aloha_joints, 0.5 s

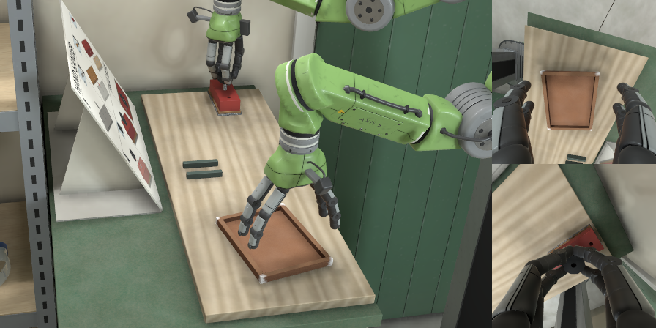R joints 29 -9 57 56 133 130 -133, 454 -407 90, 0 0 -100, -55 -84 0, 0, tips 19 -6 146, 18 5 145, -18 18 147, -18 -19 147. L joints 0 -10 46 76 122 145 -46, 478 196 104, 0 0 -100, 98 20 0, 126, tips 18 74 147, 18 -74 147, -18 -74 147, -18 74 147. Torso joints 822. Base. Camera 849 1221 870, -23 -82 -52, -97 24 6
[-0.002, -0.173, 0.802, 1.318, 2.127, 2.539, -0.807, 1.00, 0.018, 0.074, 0.147, 0.018, -0.074, 0.147, -0.018, -0.074, 0.147, -0.018, 0.074, 0.147, 0.513, -0.157, 0.992, 0.973, 2.319, 2.276, -2.328, 0.00, 0.019, -0.006, 0.146, 0.018, 0.005, 0.145, -0.018, 0.018, 0.147, -0.018, -0.019, 0.147, 0.822, 0.000, 0.000, 0.000]

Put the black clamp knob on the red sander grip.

[-0.002, -0.173, 0.802, 1.318, 2.127, 2.539, -0.807, 1.00, 0.018, 0.074, 0.147, 0.018, -0.074, 0.147, -0.018, -0.074, 0.147, -0.018, 0.074, 0.147, 0.514, -0.157, 0.981, 0.976, 2.328, 2.262, -2.320, 0.00, 0.018, -0.004, 0.145, 0.018, 0.002, 0.144, -0.018, 0.010, 0.145, -0.018, -0.009, 0.145, 0.822, 0.000, 0.000, 0.000]
